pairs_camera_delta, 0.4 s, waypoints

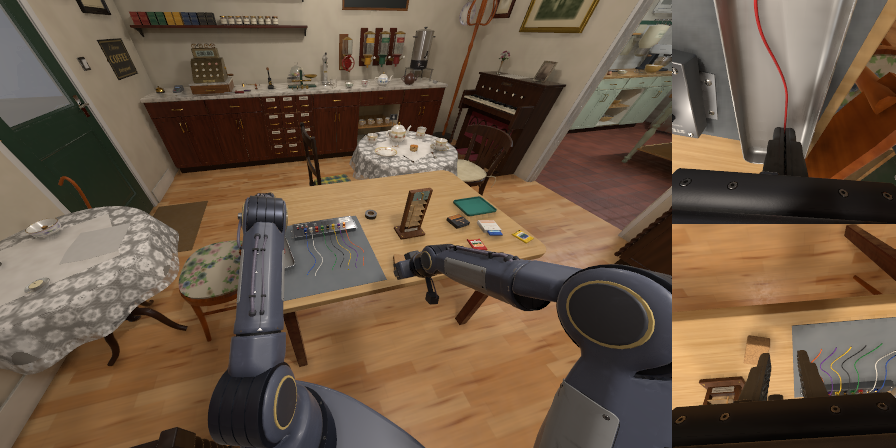R 217 156 731, -12 33 93, -97 15 -18, 29. L -284 31 993, -14 48 87, -92 26 -29, 0. Camera 1457, 0 -75 -66

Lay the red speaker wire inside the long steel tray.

L: position x=+0 y=+2 z=+2 rotation rx=+0.4 ry=+0.0 rz=+0.0 grip=+2
